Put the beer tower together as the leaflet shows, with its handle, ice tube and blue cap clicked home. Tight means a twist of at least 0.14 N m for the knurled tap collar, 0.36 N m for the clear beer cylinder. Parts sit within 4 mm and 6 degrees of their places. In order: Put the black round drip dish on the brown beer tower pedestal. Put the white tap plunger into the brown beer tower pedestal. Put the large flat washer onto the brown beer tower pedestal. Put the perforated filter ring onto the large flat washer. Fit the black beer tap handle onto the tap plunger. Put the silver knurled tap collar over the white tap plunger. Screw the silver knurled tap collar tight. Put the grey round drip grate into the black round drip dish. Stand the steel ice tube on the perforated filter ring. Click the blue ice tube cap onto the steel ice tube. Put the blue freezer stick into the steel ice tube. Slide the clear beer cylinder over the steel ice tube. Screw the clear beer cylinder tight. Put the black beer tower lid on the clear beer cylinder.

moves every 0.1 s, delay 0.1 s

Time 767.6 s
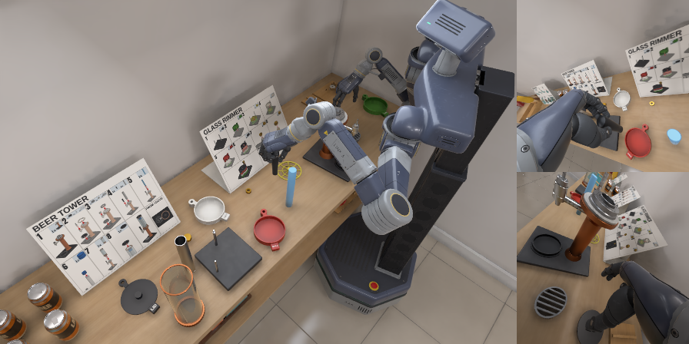C549 R601753578500600500413500451089t515495624i524599625m506599626r490540566l479540559e677748570 L514701442500600500598500481014t515468624i524439625m505439625r490457556l478458551e580677375

hold
R501504509500502500500t500507500i500493500m500494499
R501509520500505500500t500513500i500487500m500489499
R500514531500508500500t500512500i500488500m500489500
R499519539500510500500t500512500i500488500m500488500
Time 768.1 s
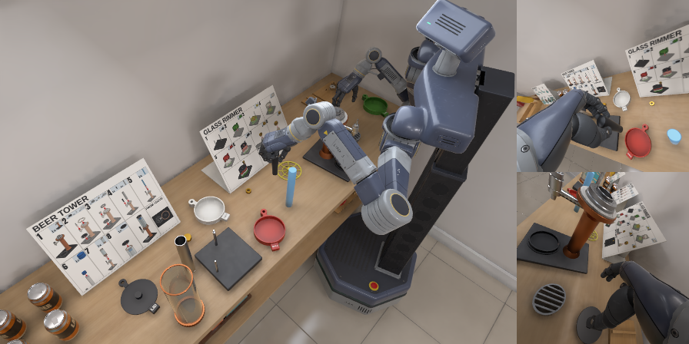C549 R601755582500600500411500454077t515501624i524592625m506593625r490540566l479540559e678748570 L514701442500600500598500481014t515468624i524439625m505439625r490457556l478458551e580677375

R498522545500512500500t500512500i500488500m500488500
R498523548500514500500t500501500i500498500m500496500
R499522549501515501500t500505500i500498500m500499500r500500499l500500499e500496508
R499521549501514501500t500501500i500497500m500497500r500500501l500499500e500494510
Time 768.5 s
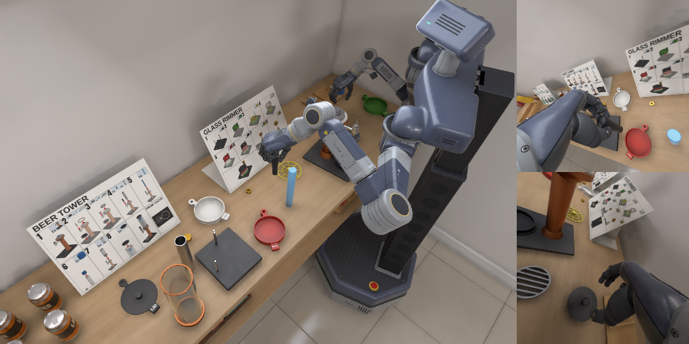C549 R600764601501600499404500471050t515514624i524579625m506580625r490540566l479540559e677748571 L514701442500600500598500481014t515468624i524439625m505439625r490457556l478458551e580677375

R500518550501515500500t500504500m500495500e497493513 Lt504468486i496517493m500517491
R502515551501515500500t500504500m500495500r500500501e496492515
R504511553501516501500t500505500i500498500m500499500r500500499e496491517
R505507553501516501500t500502500m500499500r500500499e496489519
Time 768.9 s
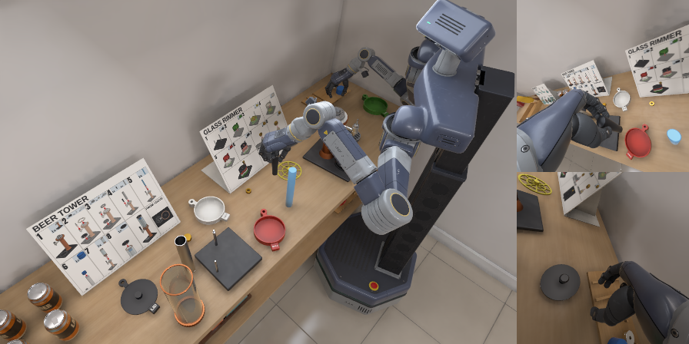C549 R599773623501600499400501493045t515516624i524576625m506576625r490540566l479539560e676744577 L514700442500600500598500481014t515468624i522438625m504439624r490457556l478458551e580677375

R506502553501516500500t500504500i500497500m500497500
R506498553501515500500t500499500i500501500m500499500
R505498548501514501500t500499500i500501500 Lt501475490i499514495m502513494
R503499541501512501500 Lt500478492i500513496m502512495
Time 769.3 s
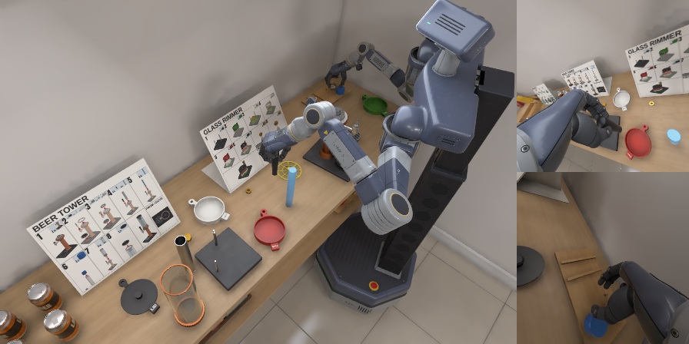C549 R602775647500600499401501517040t515520625i524574625m506574625r490540566l479539559e674738586 L514700443500600500598500481014t516468624i522438625m504439624r490457556l478458551e580677375

R501504528501508500500
R500508516501505500500 Lm500511495
R500505507 Lt501476491i498512495
hold
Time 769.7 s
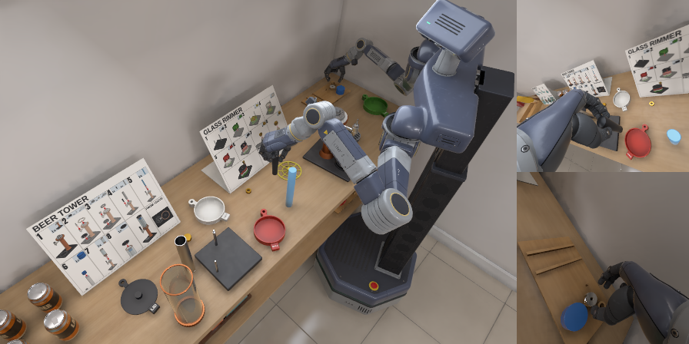C549 R602777660500600499404500529043t515518625i524576625m506575625r490540566l479539559e670735592 L514700443500600500598500481015t515469624i524439625m506439625r490457556l478458551e580677375

R501499499 Lt502474490i497512495m500512494
Li498513495m500513494
hold
Lt502473490
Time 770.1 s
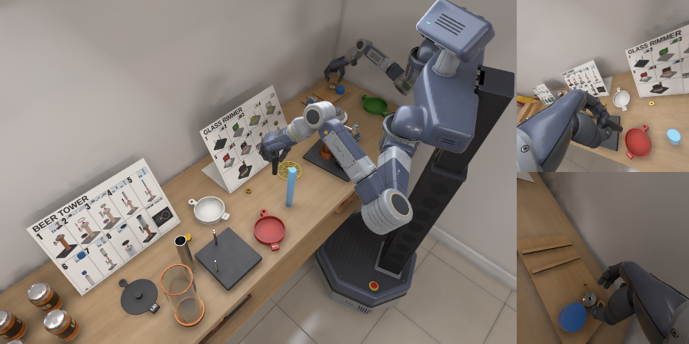C549 R602777660500600500405500530043t515518625i524576625m506575625r490540566l479539559e670735592 L514700443500600500598500481015t515469624i523439625m506439625r490457556l478458551e580677375

Li497513495
Lt503472489
Li497514495m499514494
Lt503471488
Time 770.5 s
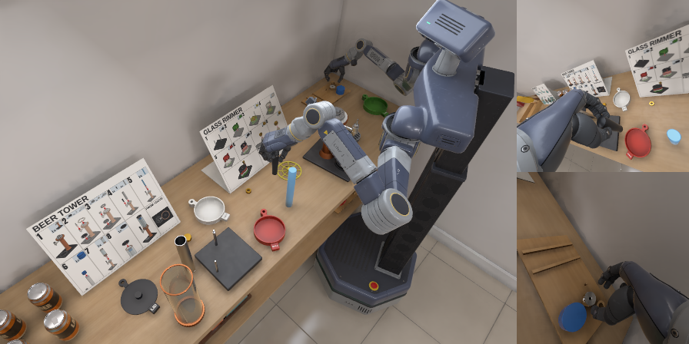C549 R602777660500600500405500530043t515518625i524576625m506575625r490540566l479539559e670735592 L514700443500600500598500481015t515469624i523439625m506439625r490457556l478458551e580677375

R500499499 Lt503470488
Li498515494m500515493
hold
hold
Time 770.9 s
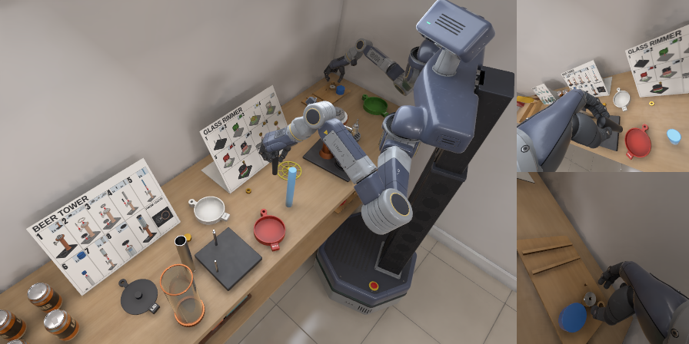C549 R602777660500600500405500530043t515518625i524576625m506575625r490540566l479539559e670735592 L514700443500600500598500481015t515469624i523439625m506439625r490457556l478458551e580677375

R500502499500494500500t500503500i500499500m500499500 Lt504469487i497515494
R501504498500488500500t500508499i500496499m500497499r500500499l500501499 Lt504468486
R501506499500484500500t500503500i500498500m500499500r500500501l500501500 Lt504467486i497516494
R500507499500483500500t500507499i500496500m500496500r500500499l500501499 Lt504467485m498516492
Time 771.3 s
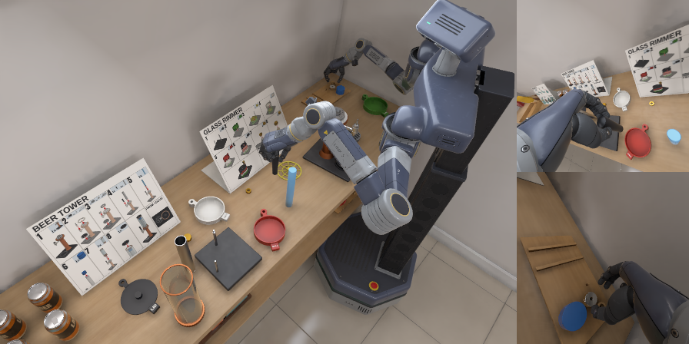C549 R602778660500600500402500521039t515521624i524574625m506574625r490540565l479539559e669734593 L514700443500600500598500481015t515469624i524439625m507439625r490457556l478458551e580677375

R500508499500484500500t500497500i500500501m500500501r500500501l500500501
R501510499500487500500
R501513499500493500500e494495505
R501515499m500501500e497498502
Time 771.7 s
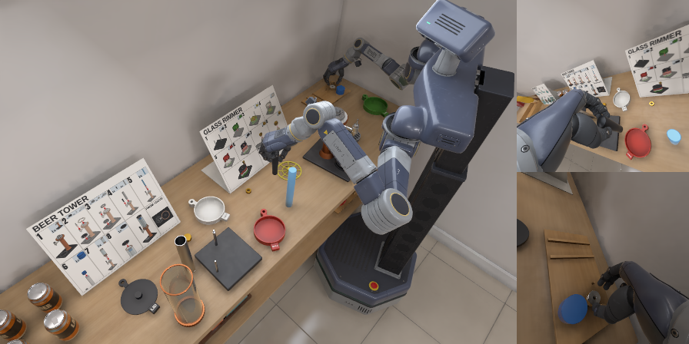C549 R602782660500600500400500498036t515522624i524573626m506573626r490540566l478539559e665730597 L514700443500600500598500481015t515469624i524439625m507438625r490457556l478458551e580677375

R501514499
R501512499500500500500
R501507499
Ri500502500
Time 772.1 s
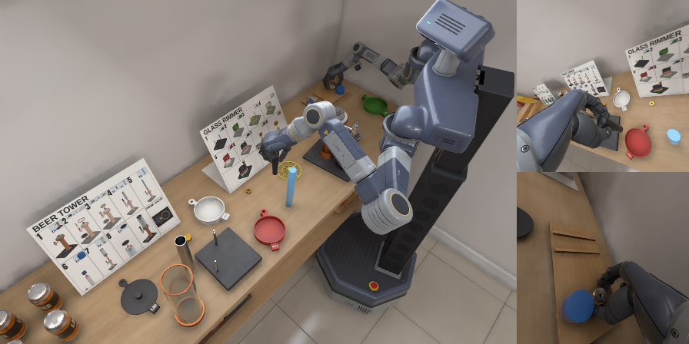C549 R602788660500600500400500496037t515520624i524571626m506573626r490540566l478539560e663730597 L514700443500600500598500481015t515469624i524439625m507438625r490457556l478458551e580677375

R500501499i500504500
Lt505467486i497517493
Ri501505500
Ri501506500
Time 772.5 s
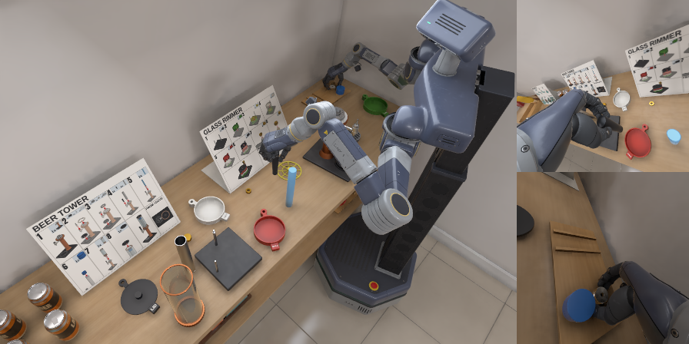C549 R602789660500600500400500496037t515520624i523570625m506573625r490540566l478539560e663730597 L514700443500600500598500481015t515469624i524439625m507438625r490457556l478458551e580677375

hold
Ri501506501
Ri501507501
R499501499
Rt500503501i500500501m500495500
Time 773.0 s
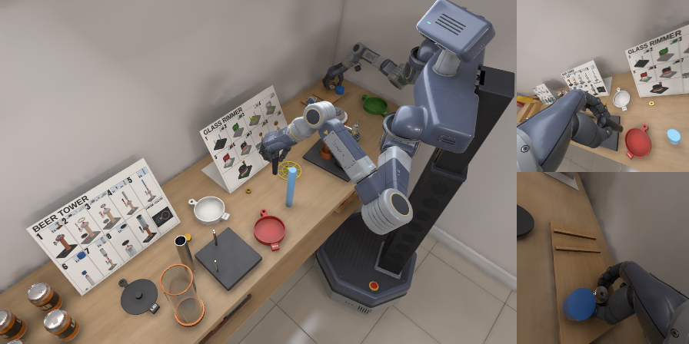C549 R602789660500600500400500496038t515520624i524572625m506574625r490540566l478539560e663730597 L514700443500600500598500481015t515469624i525439625m507439625r490457556l478458551e580677375

R499502499t500504500i500497500
Rt500505500i500496500m500495500
Rt500506500i500495500m500495500
Ri500495500m500495500
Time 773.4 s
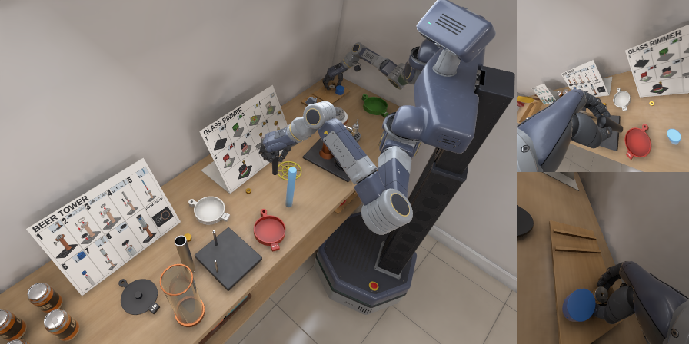C549 R602789660500600500400500496032t515522625i524569625m506569625r490540566l478539560e663730597 L514700442500600500598500481015t515469624i525439625m507439625r490457556l478458551e580677375

Rt500506500i500495500m500495500
Rt500504500i500495500m500499500
Rt500506499i500498500m500498499
R501502500t501514497i499496499m500494498r500500498l501500498 Lt506467486i496517493m499517492
Rt502521494i499492497m500491496r500500497
